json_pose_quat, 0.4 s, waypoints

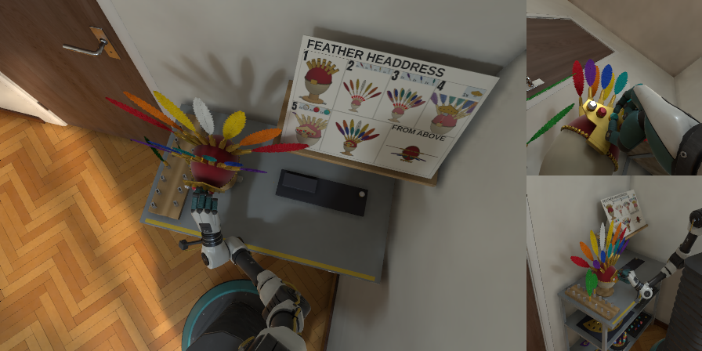R 399 -400 195, 56 -83 3, 16 14 98, 6, tips 17 31 107, 18 60 109, 7 45 63, -10 42 57, -22 41 51. Base. Camera 115 -297 1171, 16 -23 -96, -80 -60 1
{"arm": {"position": [0.399, -0.400, 0.195], "rotation": [0.705, 0.640, 0.274, 0.136], "gripper": 0.006, "thumb": [0.017, 0.031, 0.107], "index": [0.018, 0.060, 0.109], "middle": [0.007, 0.045, 0.063], "ring": [-0.010, 0.042, 0.057], "little": [-0.022, 0.041, 0.051]}, "base": [0.000, 0.000, 0.000]}

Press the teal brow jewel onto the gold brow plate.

{"arm": {"position": [0.402, -0.410, 0.194], "rotation": [0.705, 0.640, 0.274, 0.134], "gripper": 0.000, "thumb": [0.019, 0.048, 0.098], "index": [0.022, 0.042, 0.097], "little": [-0.022, 0.042, 0.050]}}
